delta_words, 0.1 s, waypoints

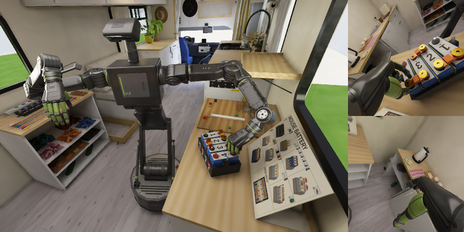R -478 344 567, -1 100 0, 32 0 -95, 96, tips 15 -12 123, 21 106 124, 4 106 125, -13 107 122, -28 104 102. L 255 592 546, 0 100 0, 99 0 16, 8, tips 2 -31 124, 29 -62 125, 7 -44 70, -10 -42 61, -21 -40 57. Base. Camera 726, -4 56 83, 100 7 0

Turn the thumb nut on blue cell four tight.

R away 1 tipaway 0t500500500 L up 1 away 1 tipaway 0 open 7t510505500i491496500m500500500r500500499l501500499 B499500500
